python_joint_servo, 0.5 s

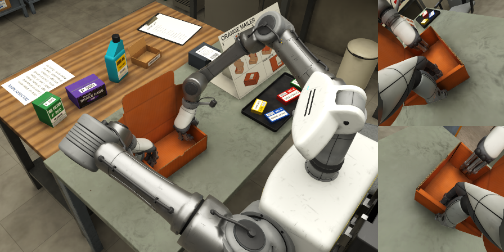R joints 91 51 -125 85 -44 35 113, 590 -204 26, -4 -33 -94, 5 94 -33, 5, tips 17 38 133, 23 59 133, 6 59 131, -11 47 60. L joints 102 30 -141 85 9 26 74, 613 36 37, 2 16 -99, 10 98 16, 30, tips 16 -33 133, 25 -79 135, 7 -80 135, -11 -82 131. Torso joints 712. Base. Camera -33 510 1087, 46 -51 -73, -75 -66 -1
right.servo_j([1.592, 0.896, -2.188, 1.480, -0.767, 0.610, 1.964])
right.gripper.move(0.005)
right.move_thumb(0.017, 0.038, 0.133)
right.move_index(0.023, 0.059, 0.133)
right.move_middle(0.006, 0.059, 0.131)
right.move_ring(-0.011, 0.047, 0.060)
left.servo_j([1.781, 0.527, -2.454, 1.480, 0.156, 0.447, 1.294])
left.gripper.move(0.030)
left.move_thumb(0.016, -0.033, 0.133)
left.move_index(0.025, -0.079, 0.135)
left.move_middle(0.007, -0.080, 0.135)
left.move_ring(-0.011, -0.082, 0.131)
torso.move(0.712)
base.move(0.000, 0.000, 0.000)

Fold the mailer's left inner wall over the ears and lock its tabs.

right.servo_j([1.586, 0.876, -2.201, 1.466, -0.775, 0.606, 1.972])
right.gripper.move(0.000)
right.move_thumb(0.023, 0.080, 0.111)
right.move_index(0.022, 0.045, 0.126)
right.move_middle(0.005, 0.047, 0.126)
right.move_ring(-0.011, 0.047, 0.061)
left.servo_j([1.765, 0.546, -2.420, 1.461, 0.067, 0.464, 1.364])
left.gripper.move(0.012)
left.move_thumb(0.016, -0.040, 0.132)
left.move_index(0.024, -0.072, 0.134)
left.move_middle(0.007, -0.077, 0.135)
left.move_ring(-0.011, -0.081, 0.131)
